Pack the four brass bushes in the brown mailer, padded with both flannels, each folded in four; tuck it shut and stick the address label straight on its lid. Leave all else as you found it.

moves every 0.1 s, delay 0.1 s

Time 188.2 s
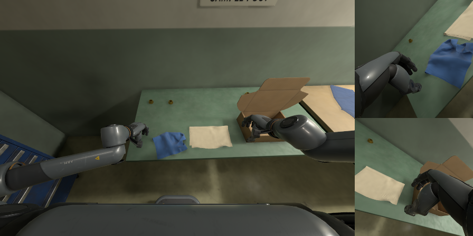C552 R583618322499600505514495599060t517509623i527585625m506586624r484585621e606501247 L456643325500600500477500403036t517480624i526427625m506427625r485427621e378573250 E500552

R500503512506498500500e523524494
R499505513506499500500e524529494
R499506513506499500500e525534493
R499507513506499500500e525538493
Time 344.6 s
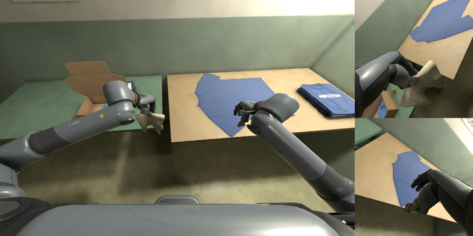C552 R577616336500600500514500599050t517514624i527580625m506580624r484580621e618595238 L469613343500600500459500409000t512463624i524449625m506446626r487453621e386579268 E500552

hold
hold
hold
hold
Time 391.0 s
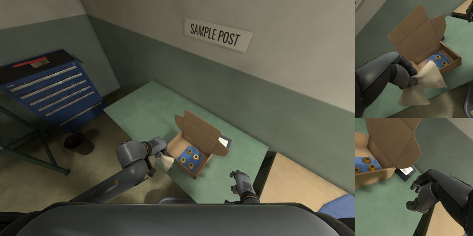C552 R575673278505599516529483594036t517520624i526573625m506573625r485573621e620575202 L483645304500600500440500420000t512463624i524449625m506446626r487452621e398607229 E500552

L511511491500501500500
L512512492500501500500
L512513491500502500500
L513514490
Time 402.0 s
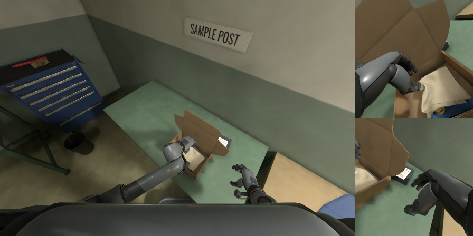C552 R579673286478595524547489588060t517509624i527585625m506585625r484585621e622572204 L520677326512598513437518424030t517476623i526430624m506430624r485430621e430624246 E500552

R508500515503507516500
R508501515504507516500e489512487
R508501515504508516500e477522475
R506500514503507516500e466529468
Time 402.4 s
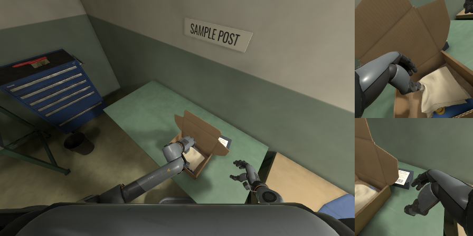C552 R582673293459585532558497582060t517508624i527585625m506585625r484585621e619574200 L520677326512598513437518424030t517476623i526430624m506430624r485430621e430624246 E500552

R504500513503506514500e452538466
R498502513502505509500e473527488
R489504516501503505500e505510514
R484505518
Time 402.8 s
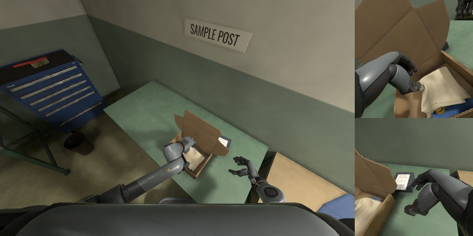C552 R582673300448576539564505577060t517508624i527585625m506585625r484585621e605588190 L520677326512598513437518424030t517476623i526430624m506430624r485430621e431624246 E500552

R484506517e511508521
R484505514e501512514
R483504511e498513510
R484503510e496513508
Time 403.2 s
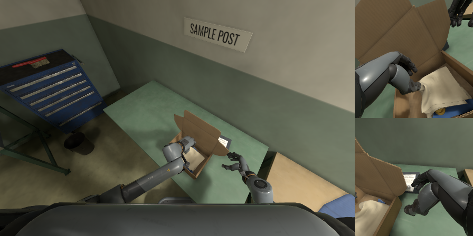C552 R574676306447575539564506576060t517508624i527585625m506585625r484585621e609591198 L520677326512598513437518424030t517476623i526430624m506430624r485430621e430624245 E500552

R486503511501500500500e494513507
R491502508e495508504
Re498503501
hold
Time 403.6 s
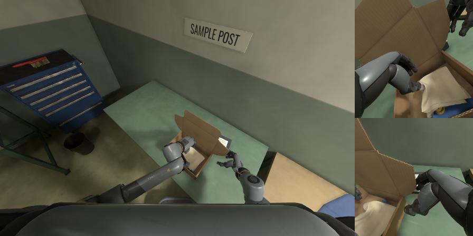C552 R569677310447575540564505576060t517508624i527585625m506585625r484585621e607596201 L520677326512598513437518424030t517476623i526430624m506430624r485430621e430624246 E500552

hold
hold
hold
R498500499e497501497
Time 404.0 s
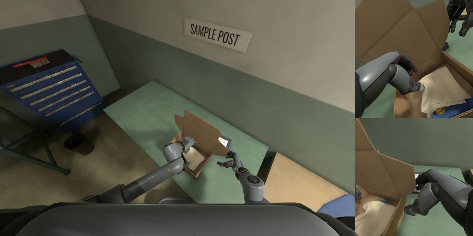C552 R569677310447575540564505576060t517508624i527585625m506585625r484585621e607596201 L520677326512598513437518424030t517476623i526430624m506430624r485430621e430624246 E500552

R497500497e494502494
R496499495500500499500e493502493
R495499495e493502493
R495500494e493501493
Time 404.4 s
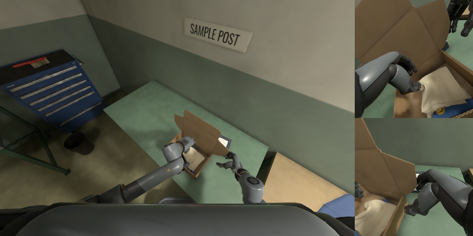C552 R568677308448575539564505576060t517508624i527585625m506585625r484585621e605597199 L520677326512598513437518424030t517476623i526430624m506430624r485430621e430624246 E500552

R494500493e494500493
R494500493e495500493
R493500493e495500493
R492500493i500499499e495500494
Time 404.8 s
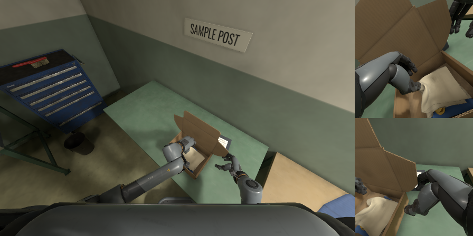C552 R566677305448576539564505576060t517508624i527586625m506585625r484585621e602597196 L520677326512598513437518424030t517476623i526430624m506430624r485430621e430624246 E500552

R492500493e495500495
R492500495e496500496
R493500496i500498500e497501497
R494500497e497501497
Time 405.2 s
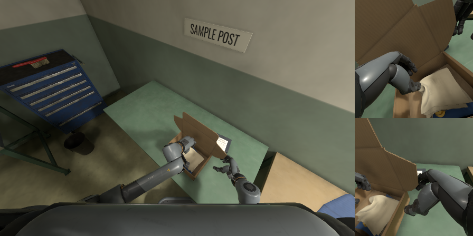C552 R562677303448576539564505576061t517508624i527586624m506585625r484585621e600597194 L520677326512598513437518424030t517476623i526430624m506430624r485430621e430624246 E500552

R495500498i500497500e497501498
R496500499e499500499
R498500499i500497501
hold
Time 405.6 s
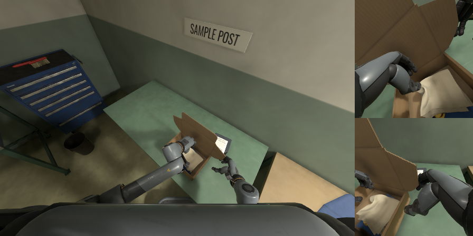C552 R561677302448576539564505576060t517508624i527585624m506585625r484585621e599597193 L520677326512598513437518424030t517476623i526430624m506430624r485430621e430624246 E500552

hold
L492501505499501501500
L484502510498502502500
L479503513498502502500
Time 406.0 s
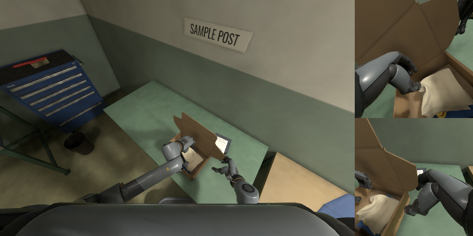C552 R561677302448575539564505576060t517508624i527585625m506585625r484585621e599597193 L518677327511599512436516425030t517476623i526430624m506430624r485430621e429623247 E500552

L477504514498502502500
L474505516498502502500
L472505518497502503500
Ri500498499 L471505518497502503500
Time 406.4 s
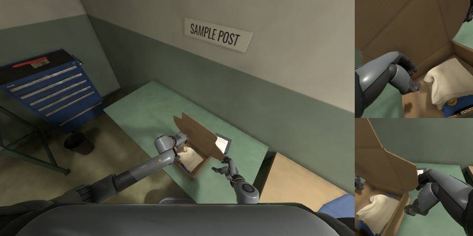C552 R561677302448576539564505576060t517508624i527585625m506585625r484585621e599597193 L507679334508599509433512426030t517476623i526430624m506430624r485430621e422620253 E500552

L471505517497502503500
L473505516497502503500
Ri500498500 L476504515498502502500
L479504513498501502500
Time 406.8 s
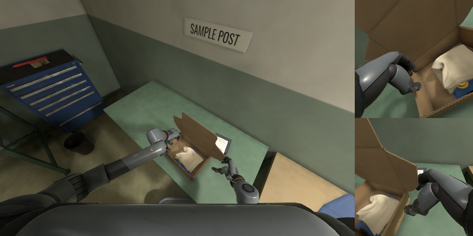C552 R561677302448576539564505576060t517508624i527584624m506585625r484585621e599597193 L495681341504600504431506428030t517476623i526430624m506430624r485430621e415614260 E500552

L483503510498501502500e491489512
L490501506e494492508
hold
hold
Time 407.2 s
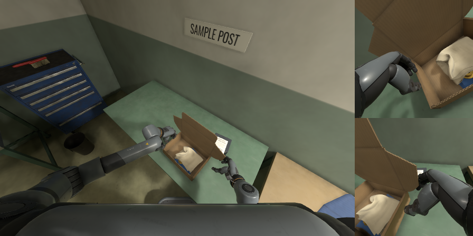C552 R561677302448576539564505576060t517508624i527584624m506585625r484585621e599597193 L489682344502600502429503429030t517476623i526430624m506430624r485430621e411610265 E500552

Ri500499501
hold
hold
Ri500499500 L500504499
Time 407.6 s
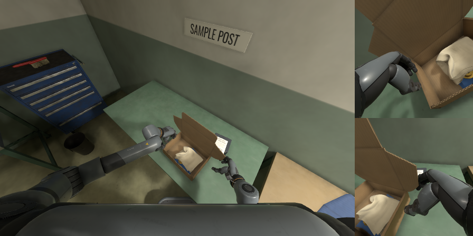C552 R561677302448576539564505576060t517508624i527584625m506585625r484585621e599597193 L489682344502600502430503429030t517476623i526430624m506430624r485430621e411610265 E500552

L499508498499500501500
L499509498499500502500
L499507499499500502500
L499504499
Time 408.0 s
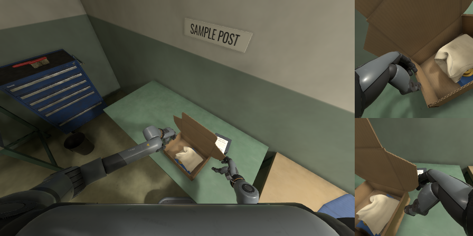C552 R561677302448576539564505576060t517508624i527585625m506585625r484585621e599597193 L489685344500600501429501429030t517476623i526430624m506430624r485430621e412611265 E500552

L500501500
Ri500500499
L500500500
hold
Ri500499500 L500502500
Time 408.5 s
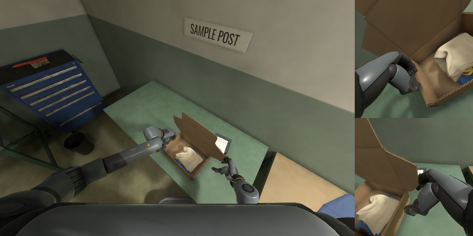C552 R561677302448576539564505576060t517508624i527585624m506585625r484585621e599597193 L489686343500600501429500429030t517477623i526430624m506430624r485430621e413611265 E500552

L500504500
L500500500
hold
Ri500498501
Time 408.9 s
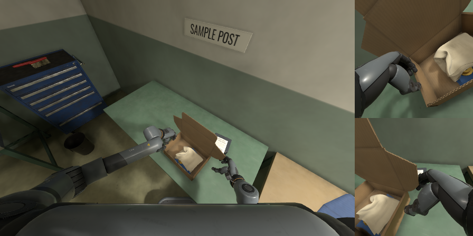C552 R561677302448576539564505576060t517508624i527586624m506585625r484585621e599597193 L489686344500600500429500429030t517477623i526430624m506430624r485430621e413611266 E500552

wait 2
Ri500498500
Lt500501500i500499500m500499500r500499500
L500502500
Ri500498500 L500504500
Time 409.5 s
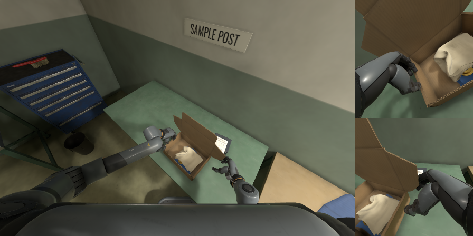C552 R561677302448576539564505576060t517508624i527585625m506585625r484585621e599597193 L489686344500600501429500429031t517477623i526429624m506429624r485430621e413611265 E500552

L499505499
L499506499t500500501
hold
hold
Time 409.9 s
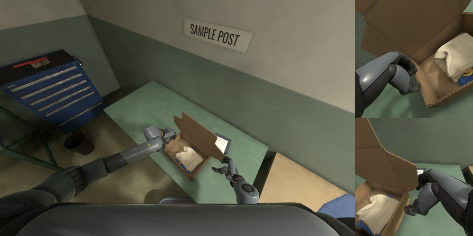C552 R561677302448575539564505576060t517508624i527585625m506585625r484585621e599598194 L489686344500600501429500429032t517478623i526429624m506429624r485429621e413611266 E500552

Ri500497499
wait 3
Ri500498500
hold
R499500498 Lt500501500
R499501496i500499501
R498501495
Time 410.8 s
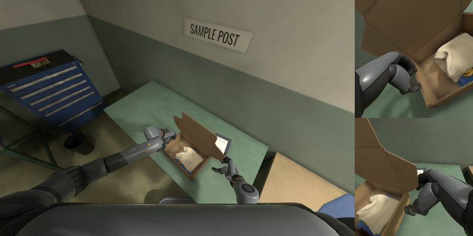C552 R561677302448576539564505576060t517508624i527584624m506585625r484585621e599597193 L489686344500600500429500429032t517478624i526429624m506429624r485429621e413611266 E500552

R497501494
R495501494
R493500495i500496500
R491500496
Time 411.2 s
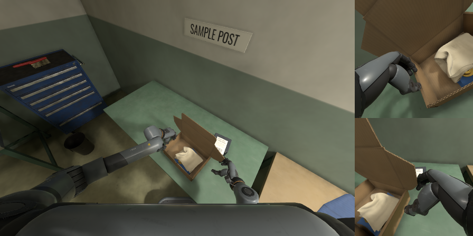C552 R560677299448576539564505576061t517508624i527586625m506585625r484585621e596597190 L489686344500600500429500429032t517478624i526429624m506429624r485429621e413611266 E500552

R489500497
R489500499i500496500 Lt501500500
R489500500
R490500500e501501502
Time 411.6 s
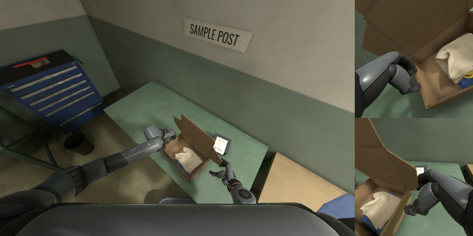C552 R556677297448576540565505576060t517508624i527585625m506585625r484585621e594598189 L489686344499600501429500429033t516478624i526429624m506429624r485429621e413611266 E500552

R490500500
R491500501
R492500501
hold
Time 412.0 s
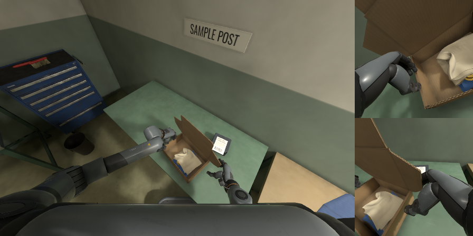C552 R553677297448576540565505576060t517508624i527585625m506585625r484585621e594598189 L489686344499600501429500429032t516478623i526429624m506429624r485429621e413611266 E500552

hold
hold
R498500502 L497494498500502498500
L495481496501503497500
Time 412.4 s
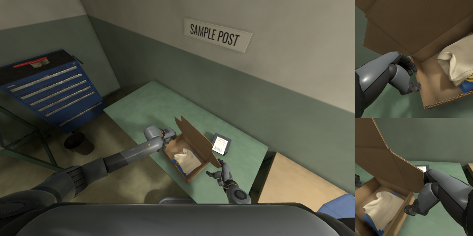C552 R552677297448576540565505576060t517508624i527585625m506585625r484585621e593598189 L489686344499600501429500429032t517478623i526429624m506429624r485429621e413611266 E500552

L496471495502503497500
L499469490502503498500t500503500i500497500m500497500r500496500
L502467486502503498500t500509500i501491500m500491500r499491500
Ri500499500 L504465484502502497500
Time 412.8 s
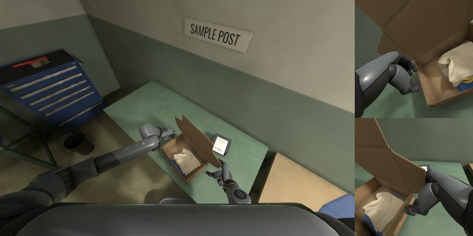C552 R552677297448576539564505576059t517508624i527583625m506585625r484585621e594598189 L488676341503600503426504433033t517478624i526428624m506428624r485428621e406607264 E500552

L506462483502501497500
L506460482501501497500
Ri500500499 L506458480502501497500
L508456478502501497500
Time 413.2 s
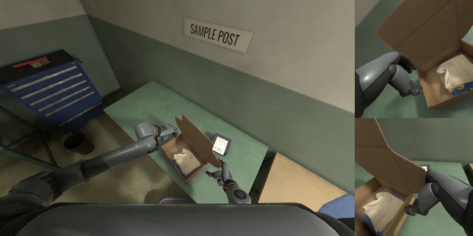C552 R551677297448576539564505576059t517508624i527583625m506585625r484585621e594599189 L491659334508600506425510434050t517486624i527420624m506420624r484420621e400604259 E500552

L513455479502501497500
L518456480502502497500
Ri500499501 L523459482503501497500
L527461484503501497500
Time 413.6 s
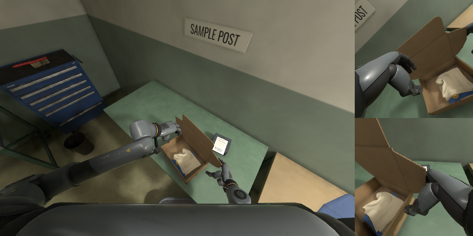C552 R552677297448576539564505576060t517508624i527585624m506585625r484585621e594599189 L496639325512599510425516436050t517487624i527420624m506420624r484420621e397602257 E500552

L528463485503501497500
L528466487502501497500
L530474491502501497500
L532482496
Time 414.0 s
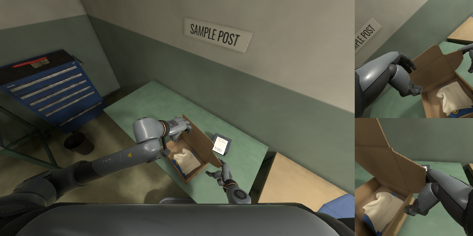C552 R552677297448576539564505576060t517508624i527585625m506585625r484585621e594599189 L508623319517598514425522438050t517487624i527420624m506420624r484420621e403606262 E500552

Ri500499500 L533490501501500499500
L533497505500500499500
L531501507
L527501506
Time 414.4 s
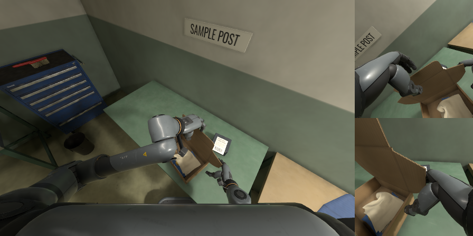C552 R552677297448576539564505576060t517508624i527585625m506585625r484585621e594599189 L523618319519597515425524438050t517487624i527420624m506420624r484420621e416610271 E500552

L515500503e512499510
L504500501
hold
hold
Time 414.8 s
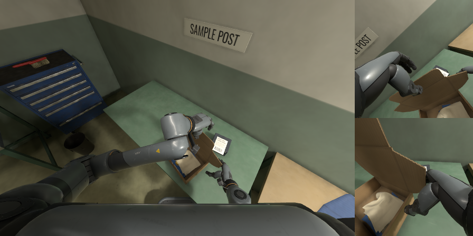C552 R551677297448576539564505576060t517508624i527585625m506585625r484585621e593599189 L530618320519597515425524438050t517487624i527420624m506420624r484420621e422610275 E500552

hold
hold
L505502497500501501500t500495500i500505500m500505500r500505500
L509504493499501503500
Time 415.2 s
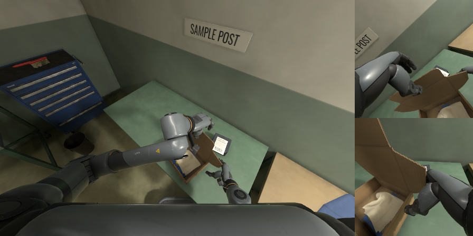C552 R552677297448576539564505576060t517508624i527585625m506585625r484585621e594599189 L530618321519597515425524438050t517487624i527420624m506420624r484420621e422610275 E500552

L512505492498501503500t500499500i500501500m500501500
L514506491497502504500t500493499i500503500m500501500r500501500
L515507490497502504500t500499500i500501500m500501500
L515509490497502504500t500495499i500503500
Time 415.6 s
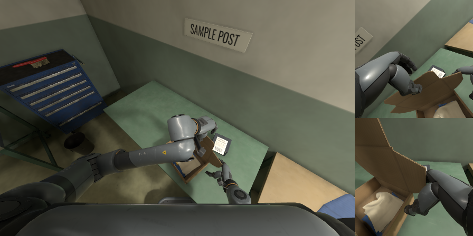C552 R552677297448576539564505576060t517508624i527585625m506585625r484585621e594599189 L535620317515598512423519439043t517483623i526423624m506423624r485425621e427610278 E500552

L511515493498501503500t500501500i500500501
L506519498
L502520500
L500518501
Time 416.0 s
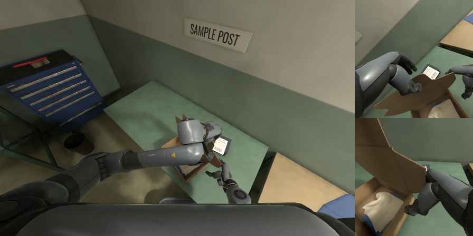C552 R551677297448576539564505576060t517508624i527585625m506585625r484585621e593599189 L540627314511599509421514440039t517480623i526425625m506425624r485425621e432611278 E500552

L500516501
L501514500
L500508500
hold
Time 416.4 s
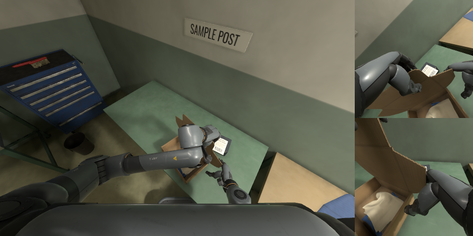C552 R552677297448576539564505576060t517508624i527585625m506585625r484585621e594599189 L541634315511599509421514440040t517481623i526425625m506425624r485425621e431613276 E500552

Ri500499499
hold
L500500500t500498500i500505499m500502500r500503500
Lt500496500i499507499m500504500r500505500
Ri500498501 Lm500504500r500505500
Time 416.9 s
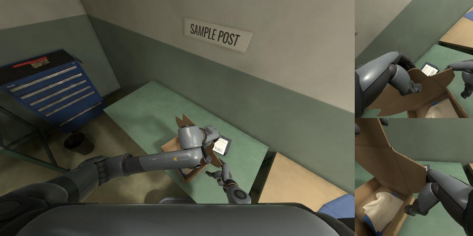C552 R552677297448576539564505576060t517508624i527585624m506585625r484585621e594599189 L541634315511599509421514440037t517480623i526427625m506426624r485426621e431613276 E500552

Lt500497500i500504500m500504500r500505500
Lt500497500i500504500m500504500r500505500
Li500504500m500504500r500505500
Lt500497500i500504500m500504500r500506500
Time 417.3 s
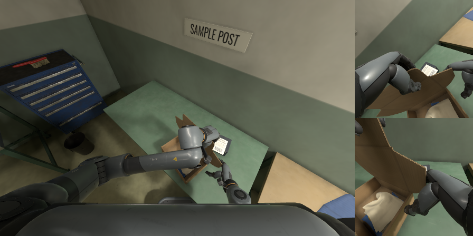C552 R552677297448576539564505576060t517508624i527585625m506585625r484585621e594599189 L541634315511599509421514440027t517476623i525433624m506431624r486433621e431613276 E500552

Lt500497500i500504500m500504500r500506500
Lt500497500i500504500m500504500r501506500
Lt500496500i500504500m500504500r501506500
Li500504500m500504500r501506500
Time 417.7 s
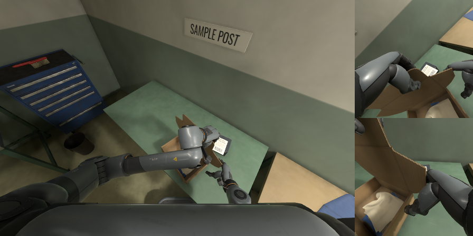C552 R552677297448576539564505576060t517508624i527585625m506585625r484585621e594599189 L541634315511599509421514440019t517473623i525438624m506436624r486440621e431613276 E500552

Lt500496500i500504500m500504500r501506500
Lt500496500i500504500m500504500r501506500
Lt500496500i500504500m500504500
Lt500496500i500505500m500504500
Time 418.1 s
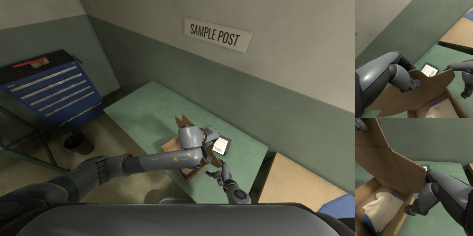C552 R552677297448576539564505576060t517508624i527584625m506585625r484585621e594599189 L541634315511599509421514440010t517468623i524443625m506441624r487447622e431613276 E500552

Lt499496500i500505500m500505500
Lt499496500m500505500
Lt500496500m500505500
Lt501497499i500502499m500500499r500502499
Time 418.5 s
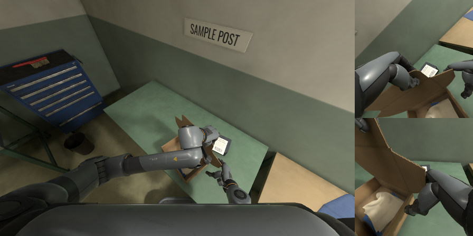C552 R552677297448576539564505576060t517508624i527584625m506585625r484585621e594599189 L541634315511599509421514440002t517465624i524447625m506446624r487448622e431613276 E500552

Ri500500499 Lt501489496i499507497m500501498r500503499
Lt502482493i499511495m500503497r500504498
Lt502481492i499511495
Lt502482493i499512495m500504499r500504498
Ri500500501 Lm500503499
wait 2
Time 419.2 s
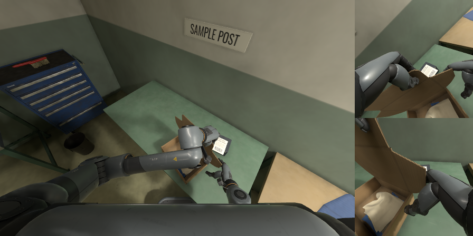C552 R551677297448576539564505576060t517508624i527585625m506585625r484585621e594599189 L541634315511599509421514440000t517463623i524448624m506448623r487449621e431613276 E500552

hold
R504497497
R508494494500500501500
R511492492
R512489492
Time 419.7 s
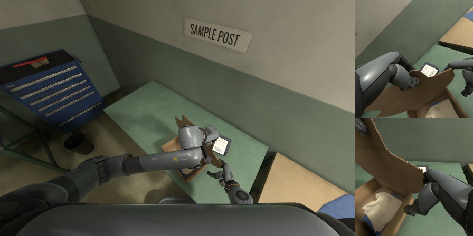C552 R553676296447575539564505576060t517508624i527585625m506585625r484585621e594597188 L541634315511599509421514440000t517463623i524448624m506448623r487449621e431613276 E500552

R508485492501504501500
R503482493503508503500e486490482
R500481494504509504500e481492481
R498481495504509504500
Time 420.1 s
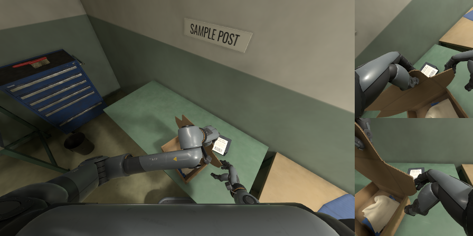C552 R557670292448573544568505573060t517508624i527585625m506585625r484585621e592591182 L540634315511599509421514440000t517463623i524448624m506448623r487449621e431613276 E500552

R497483496503508503500
R498487498502507502500
R499493499
R499498500501501501500
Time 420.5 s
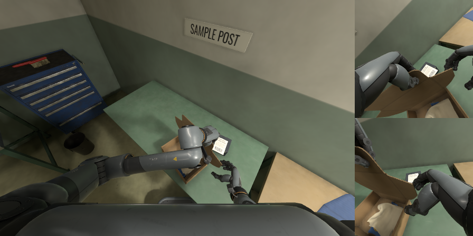C552 R556662291451569553577506564060t517508624i527585625m506585625r484585621e585589175 L541634315511599509421514440000t517463623i524448624m506448623r487449621e431613276 E500552

hold
R500500500
hold
hold
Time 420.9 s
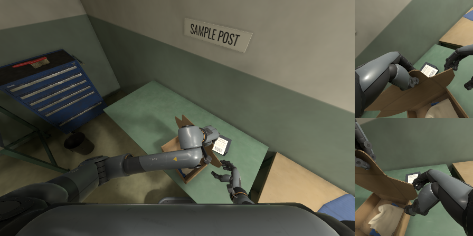C552 R556662291450568554577506563060t517508624i527585625m506585625r484585621e584589175 L541634315511599509421514440000t517463623i524448624m506448623r487449621e431613276 E500552

R498500498
R496500497
R494501496
R494501495
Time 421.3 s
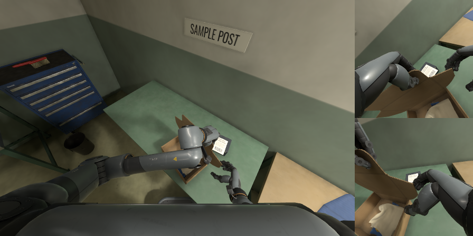C552 R555662290450568554577506563060t517508624i527585625m506585625r484585621e583588174 L541634315511599509421514440000t517463623i524448624m506448623r487449621e431613276 E500552

R494501495
R493501495
R492501494
R491501495
